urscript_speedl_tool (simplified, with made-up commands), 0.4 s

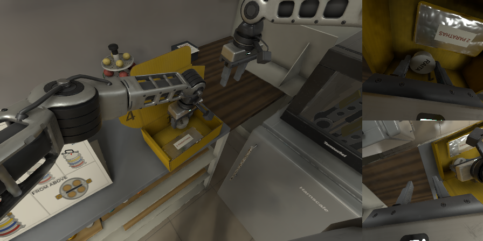R 164 325 450, -6 100 7, -86 -2 -52, 50. L 0 478 398, -14 98 17, -77 0 -64, 59. Base. Head -10 50. Camera 517, 0 77 64, 100 0 0

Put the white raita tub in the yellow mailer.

right: speedl(in_tool([0.000, 0.000, 0.000, 0.00, 0.00, 0.00]), a=5)
right: rq_move(138)
left: speedl(in_tool([0.009, -0.001, 0.036, -0.01, 0.01, 0.00]), a=5)
left: rq_move(95)
set_base([0.000, 0.000, 0.000])
set_head([0.00, 0.00])
